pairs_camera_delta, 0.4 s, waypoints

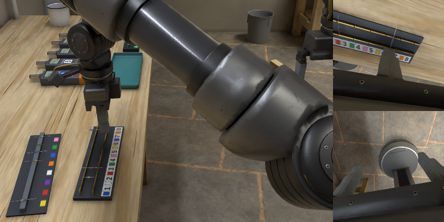R 339 -52 854, 0 86 51, 99 -7 10, 110. L -139 35 890, 3 86 51, -5 -51 86, 0. Camera 1397, 0 -86 -51

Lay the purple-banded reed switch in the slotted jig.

R: position x=+0 y=+0 z=+0 | L: position x=+14 y=+1 z=+22 rotation rx=+0.2 ry=+0.3 rz=+0.0
